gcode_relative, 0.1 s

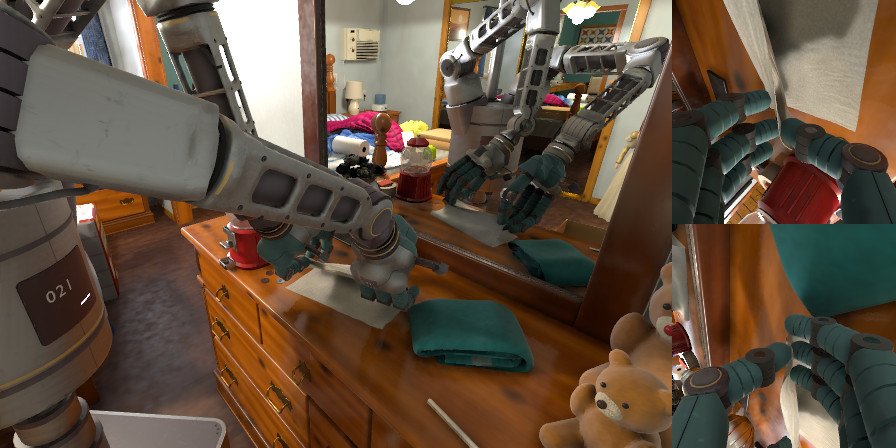R 844 176 85, 27 59 -76, -36 -66 -65, 0, tips 0 -6 227, 37 13 233, 0 20 237, -37 20 234. L 603 287 69, 15 65 -75, -52 -59 -62, 0, tips 0 9 228, 37 -28 235, 0 -16 231, -37 -27 235. Camera 748 -548 562, -7 90 -42, 100 7 -1

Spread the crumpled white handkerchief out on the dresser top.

T1 G91 G1 X-3.9 Y-7.2 Z-1.9 A0.3 B-0.1 C0.2 S0.0
T2 G91 G1 X-3.6 Y-7.6 Z-4.4
